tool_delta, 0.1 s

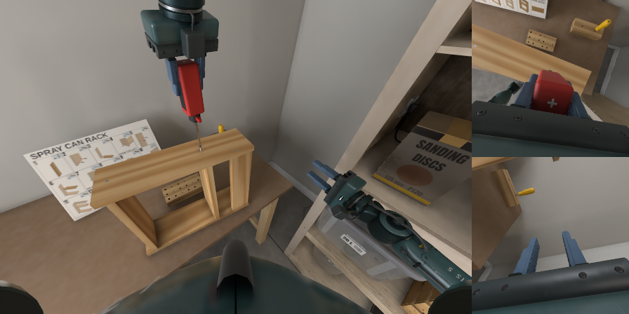R 249 362 342, -49 -1 87, 0 -100 -1, 40. L -104 114 358, -17 95 25, 79 -1 61, 42. Base. Head 0 42. Camera 635, 0 67 74, 100 0 0

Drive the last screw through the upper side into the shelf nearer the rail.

R500500501500500500500 L497501516501498501490 B500500500
